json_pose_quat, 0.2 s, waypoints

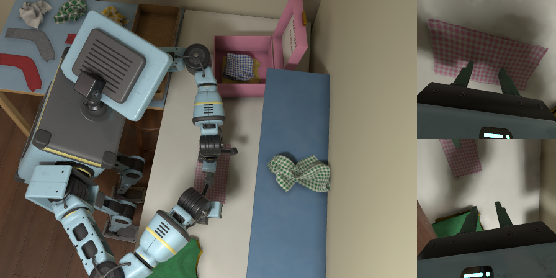R 517 -227 993, 20 17 -96, 98 0 21, 39. L 488 5 818, 1 1 -100, 1 -100 -1, 57. Base. Camera 578 -639 2399, -7 43 -90, 99 13 -1
{"right": {"position": [0.517, -0.227, 0.993], "rotation": [0.012, 0.693, 0.708, 0.134], "gripper": 0.039}, "left": {"position": [0.488, 0.005, 0.818], "rotation": [0.004, -1.000, -0.006, -0.006], "gripper": 0.057}, "base": [0.000, 0.000, 0.000]}

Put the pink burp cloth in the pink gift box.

{"left": {"position": [0.488, 0.002, 0.800]}}
